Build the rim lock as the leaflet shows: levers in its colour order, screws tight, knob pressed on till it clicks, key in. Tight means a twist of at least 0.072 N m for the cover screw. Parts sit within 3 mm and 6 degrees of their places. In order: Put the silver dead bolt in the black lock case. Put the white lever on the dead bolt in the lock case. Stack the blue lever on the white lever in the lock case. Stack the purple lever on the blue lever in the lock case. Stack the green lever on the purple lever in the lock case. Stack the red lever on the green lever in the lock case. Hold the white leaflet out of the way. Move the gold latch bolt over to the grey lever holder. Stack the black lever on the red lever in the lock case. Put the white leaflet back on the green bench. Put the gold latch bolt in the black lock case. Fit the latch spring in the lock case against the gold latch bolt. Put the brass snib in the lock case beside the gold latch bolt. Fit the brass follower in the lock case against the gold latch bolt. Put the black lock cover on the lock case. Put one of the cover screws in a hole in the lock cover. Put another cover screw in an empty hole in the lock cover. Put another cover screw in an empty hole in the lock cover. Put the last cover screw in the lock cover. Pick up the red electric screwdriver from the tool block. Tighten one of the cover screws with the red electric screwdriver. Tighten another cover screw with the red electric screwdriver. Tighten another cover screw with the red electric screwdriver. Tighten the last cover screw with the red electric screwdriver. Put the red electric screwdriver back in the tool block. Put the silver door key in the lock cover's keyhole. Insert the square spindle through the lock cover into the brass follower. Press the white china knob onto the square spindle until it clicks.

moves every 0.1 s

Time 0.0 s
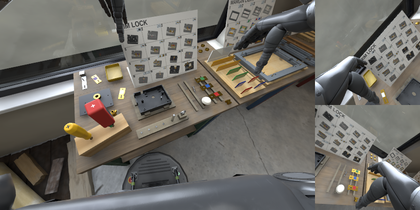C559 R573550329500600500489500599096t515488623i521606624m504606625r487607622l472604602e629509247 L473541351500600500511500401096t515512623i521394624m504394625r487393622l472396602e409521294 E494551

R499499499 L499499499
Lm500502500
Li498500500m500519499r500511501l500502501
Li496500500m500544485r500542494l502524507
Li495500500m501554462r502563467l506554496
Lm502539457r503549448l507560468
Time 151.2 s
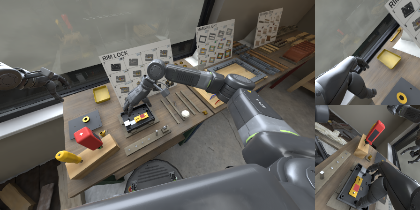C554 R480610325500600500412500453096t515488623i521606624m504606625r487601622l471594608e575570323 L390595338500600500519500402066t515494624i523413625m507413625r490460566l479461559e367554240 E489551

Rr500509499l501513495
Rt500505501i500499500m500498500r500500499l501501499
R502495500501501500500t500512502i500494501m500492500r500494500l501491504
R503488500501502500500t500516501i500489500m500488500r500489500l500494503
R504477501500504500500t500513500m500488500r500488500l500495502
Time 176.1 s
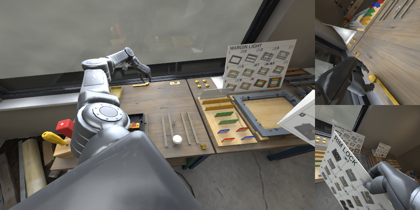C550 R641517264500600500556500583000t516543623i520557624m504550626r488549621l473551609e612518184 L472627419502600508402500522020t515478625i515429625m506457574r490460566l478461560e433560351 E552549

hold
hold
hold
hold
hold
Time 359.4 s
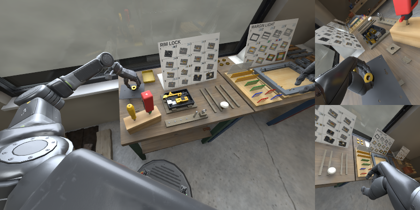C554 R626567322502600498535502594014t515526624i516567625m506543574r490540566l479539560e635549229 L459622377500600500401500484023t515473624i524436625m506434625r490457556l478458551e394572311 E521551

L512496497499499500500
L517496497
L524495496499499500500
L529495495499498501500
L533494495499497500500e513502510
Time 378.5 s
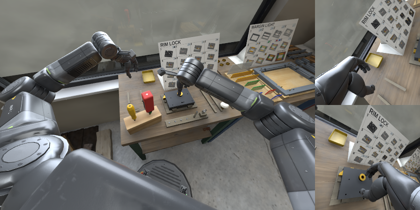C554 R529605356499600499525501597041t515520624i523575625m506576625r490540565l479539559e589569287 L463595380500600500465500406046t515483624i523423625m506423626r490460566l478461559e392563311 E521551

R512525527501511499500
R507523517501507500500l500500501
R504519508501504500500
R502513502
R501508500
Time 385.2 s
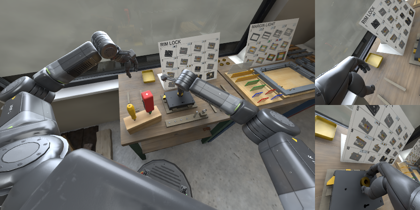C554 R534622363500600501534499594023t516528624i523567626m505566625r490542556l478542551e585577286 L462594380500600500465500406046t515483624i523423625m506423626r490460566l478461559e392563311 E521551

Rt503540481i498476491m500481492r500501499
hold
hold
R500499499
hold
hold
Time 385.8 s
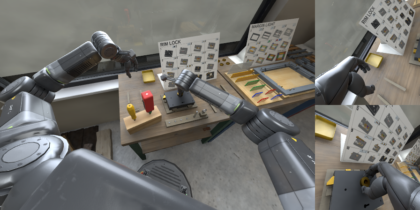C554 R534622363500600501535499594023t515528624i526567626m506565625r490543556l478542551e585577286 L462594380500600500465500406046t515483624i523423625m506423626r490460566l478461559e392563311 E521551

hold
R501499499500499500500
R501499499500498500500
hold
hold
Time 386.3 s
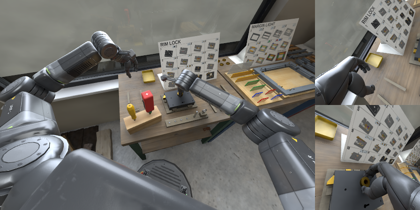C554 R534622363500600501533499594023t515528624i526566626m506565625r490543556l478542551e585577286 L462594380500600500465500406046t515483624i523423625m506423626r490460566l478461559e392563311 E521551

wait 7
Rt505540481
hold
hold
Rt502521493i497488496m500490496
Rt499500500i499500500m500499500
Rt500499500i500501500m500501500
Rt500499500i500501500m500502500
Rt500499500i500502500m500502500
Rt500498500i500503500m500503500
Rt500492500i499508500m500508500r500499504l500499501
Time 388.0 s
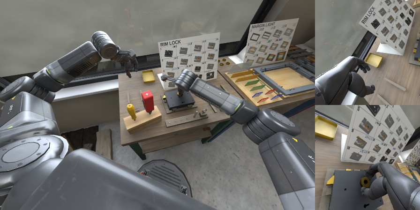C554 R534622363500600500533500594031t516524625i526571626m506570626r490543556l478542551e585577286 L462594380500600500465500406046t515483624i523423625m506423626r490460566l478461559e392563311 E521551

Rt500488499i499511499m500509499l501497503
Rt499489499i498510499m500506500r500498507l501498505
Rt499496500i499503500l500499503
Rt500502500i499498500r500501503l500500502
Rr500500502l500500502
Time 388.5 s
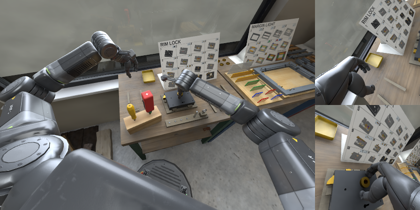C554 R534622363500600500533500594048t515515624i524579625m506577625r490541563l478539556e585577286 L462594380500600500465500406046t515483624i523423625m506423626r490460566l478461559e392563311 E521551

Ri500498500r500500502
Rm500501500l500500502
Rr500499501
R500499499r500499501l501500502
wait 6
R499499499
R498499500
hold
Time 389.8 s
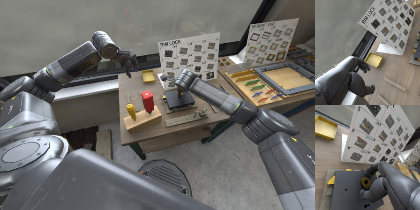C554 R533622364500600500533500594047t515516624i524578625m506577625r490540566l479539560e584577286 L462594380500600500465500406046t515483624i523423625m506423626r490460566l478461559e392563311 E521551

hold
hold
Rt500504500i500495500m500495500
hold
Rt500504500i500495500m500495500
Rt500503500i500495500m500495500
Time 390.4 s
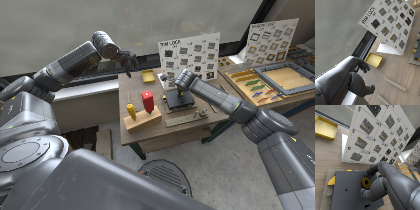C554 R533622364500600500533500594037t515520624i524572625m506572625r490540566l479539560e584577286 L462594380500600500465500406046t515483624i523423625m506423626r490460566l478461559e392563311 E521551

Rt500503500i500495500m500495500
Rt500503500i500495500m500495500
Rt500503500i500495500m500498500
Rt500503500i499500500m500501500
Rt500503500i500501500m500501500
Rt500501500i500497499m500498499
Rt500506499i500493499m500494499r500501498l500500498
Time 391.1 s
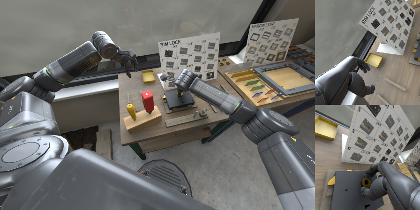C554 R533622364500600501533499594029t515524624i524567625m506569625r490540566l479539560e584577286 L462594380500600500465500406046t515483624i523423625m506423626r490460566l478461559e392563311 E521551

Rt500508498i499492498m500493498r500500497l500500497
Rr500500497
Ri499495499r500500497l501500497
Rm500496499r500500497
Rr500500497l501501498
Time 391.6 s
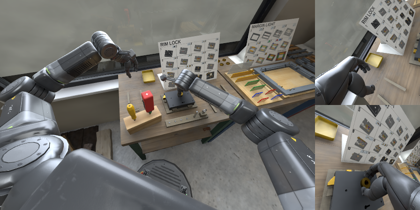C554 R533622364500600501533499594027t515525624i524566625m506567625r490540561l479539555e584577286 L462594380500600500465500406046t515483624i523423625m506423626r490460566l478461559e392563311 E521551

Rr500500497l500500498
hold
Rt501508499r500501497l500500498
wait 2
Rr499501499l500501499
hold
R500498499
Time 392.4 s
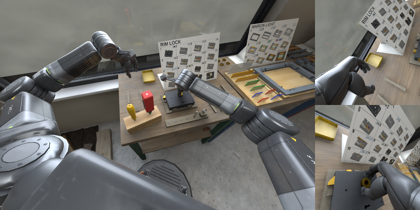C554 R533622364500600500533500594027t515525624i524566626m506567625r490542556l478541551e584577286 L462594380500600500465500406046t515483624i523423625m506423626r490460566l478461559e392563311 E521551

Rr500502499l500501499
hold
R500498500500501500500
hold
hold
R501499499
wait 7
R501498499500501500500
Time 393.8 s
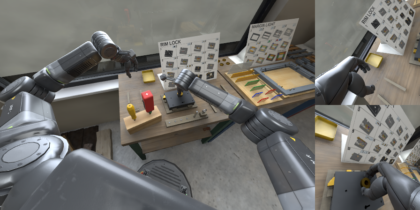C554 R533622364500600500534500594027t515525624i524566625m506567625r490543556l478541551e584577286 L462594380500600500465500406046t515483624i523423625m506423626r490460566l478461559e392563311 E521551

R501498499500502500500
R501498499500503500500
R501498499500503501500
hold
Rt503509498
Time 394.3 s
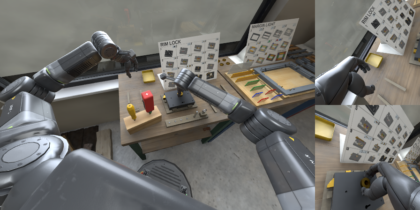C554 R533622364499600500538500593027t515524624i524566625m506567625r490543556l478541551e583577287 L463594380500600500465500406046t515483624i523423625m506423626r490460566l478461559e392563311 E521551

hold
hold
Rt503511497i499494498m499495498
Rt503513497i499493498
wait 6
R500497499
hold
hold
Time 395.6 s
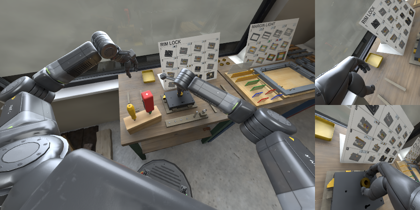C554 R533622364499600500538500593026t516525624i524566625m506566625r490543556l478541551e583577287 L462594380500600500465500406046t515483624i523423625m506423626r490460566l478461559e392563311 E521551

Rt501507498i499496499m500498499
Rt499500500i500499500m500500501
Rt500499500i500501500m500501500
Rt500499500i500502500m500502500
Rt500498500i500502500m500502500
Rt500497500i500503500m500503500
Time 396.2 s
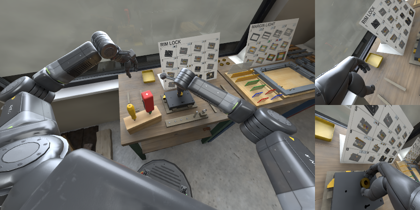C554 R533621364499600500538500593031t515522624i524569626m506569625r490543556l478541551e583577287 L462594380500600500465500406046t515483624i523423625m506423626r490460566l478461559e392563311 E521551

Rt500495500i500507500m500506500r500498504l500499503
Rt500497500
Rm501504500r500498507l501498506
Rl500499503
Rr500500504l500500503
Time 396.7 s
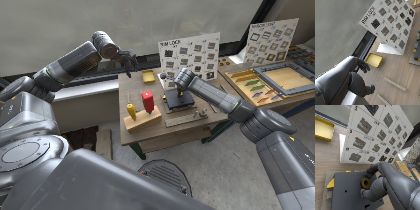C554 R533621364499600500538500593042t515519624i524575626m506575625r490540563l478539556e583577287 L462594380500600500465500406046t515483624i523423625m506423626r490460566l478461559e392563311 E521551

Rr500500502l500500502
Rr500500502
Rl501500502
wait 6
Rt500505500i499494500m500495500
hold
Ri500494500m500495500
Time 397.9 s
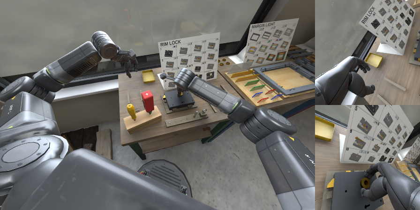C554 R533621364499600500538500593034t515522624i524571626m506571625r490541566l479540559e583577287 L462594380500600500465500406046t515483624i523423625m506423626r490460566l478461559e392563311 E521551

Rt500504500i500494500m500495500
Rt500504500i500494500m500495500
Rt500499500i500497500m500495500
Rt500503499i500497499m500498499
Rt501509498i499495498m500497498r500500498l500500499
Rt501515497i499493498m500495498r500500497l500500497
Rt501515497i499493498
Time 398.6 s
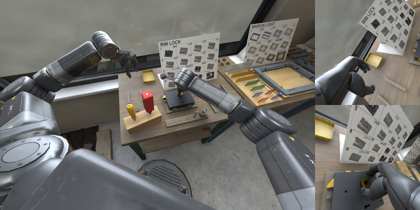C554 R533621364499600500538500593027t515525624i524566625m507567625r490541564l479540558e583577287 L462594380500600500465500406046t515483624i523423625m506423626r490460566l478461559e392563311 E521551

Ri499492498m499494498r500500497l501500498
R501499499500499500500t502514497m499493498r500500497l501501498
Rl501501498e501496501
R501499499501499500500m500494498r500500497l500500498
R501499499501499500500l500500498
